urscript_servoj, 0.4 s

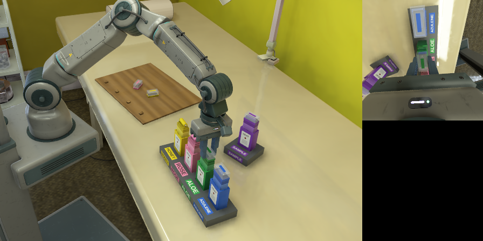R joints 33 47 -55 85 40 69 17, 295 -522 165, 0 0 -100, -94 35 0, 24. Torso joints 513. Base. Camera -377 -1025 886, 59 55 -59, 70 -71 4
servoj([0.5693, 0.8208, -0.9567, 1.4804, 0.6957, 1.2053, 0.2974])
rq_move(199)
set_torso([0.513])
set_base([0.000, 0.000, 0.0000])

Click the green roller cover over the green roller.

servoj([0.5782, 0.8412, -0.9386, 1.4916, 0.7115, 1.1731, 0.2881])
rq_move(213)
set_base([0.000, 0.000, -0.0001])
